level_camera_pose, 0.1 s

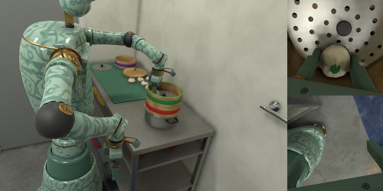R -55 686 632, -1 100 -1, 19 0 -98, 110. L 123 552 1065, 1 100 -1, -26 -1 -96, 51. Base. Camera 1579, 5 47 88, 99 -10 0
R486672408499600499519500402110 L531638516501600499474499404051 B500500500

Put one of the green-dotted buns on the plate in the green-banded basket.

L531638516501600499474499404072
